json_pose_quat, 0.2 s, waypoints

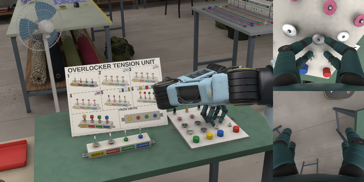R 361 -308 279, 0 0 -100, 0 100 0, 112, tips 19 -66 131, 19 66 131, -19 66 131, -19 -66 131. L 457 232 28, 0 0 -100, 57 -82 0, 25, tips 19 20 131, 19 -21 131, -19 -21 131, -19 20 131. Base. Camera -801 492 770, 90 5 -42, 3 -100 -5
{"right": {"position": [0.361, -0.308, 0.279], "rotation": [0.001, 0.000, -1.000, -0.001], "gripper": 0.112, "thumb": [0.019, -0.066, 0.131], "index": [0.019, 0.066, 0.131], "middle": [-0.019, 0.066, 0.131], "ring": [-0.019, -0.066, 0.131]}, "left": {"position": [0.457, 0.232, 0.028], "rotation": [0.000, -0.955, -0.298, 0.002], "gripper": 0.025, "thumb": [0.019, 0.020, 0.131], "index": [0.019, -0.021, 0.131], "middle": [-0.019, -0.021, 0.131], "ring": [-0.019, 0.020, 0.131]}, "base": [0.000, 0.000, 0.000]}

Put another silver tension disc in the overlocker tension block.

{"right": {"rotation": [0.000, 0.000, -1.000, -0.001]}, "left": {"position": [0.457, 0.232, 0.025], "rotation": [0.000, -0.954, -0.298, 0.001], "gripper": 0.023, "thumb": [0.019, 0.021, 0.131], "index": [0.019, -0.022, 0.131], "middle": [-0.019, -0.017, 0.131], "ring": [-0.019, 0.016, 0.131]}}
